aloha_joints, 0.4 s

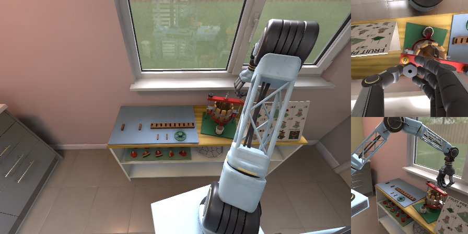R joints 38 39 -2 79 2 63 -108, 654 -491 318, -1 1 -100, 38 92 1, 31, tips 0 -27 176, 30 20 177, 0 27 178, -30 19 177. Torso joints 507. Camera 17 180 919, 66 -19 -72, -28 -96 0
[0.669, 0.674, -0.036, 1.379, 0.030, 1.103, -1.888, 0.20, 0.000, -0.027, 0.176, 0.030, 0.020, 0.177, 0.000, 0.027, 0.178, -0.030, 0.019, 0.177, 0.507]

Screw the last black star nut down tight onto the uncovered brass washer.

[0.684, 0.697, -0.033, 1.357, 0.022, 1.091, -1.921, 0.10, 0.000, -0.022, 0.174, 0.030, 0.020, 0.177, 0.000, 0.020, 0.176, -0.030, 0.020, 0.178, 0.507]
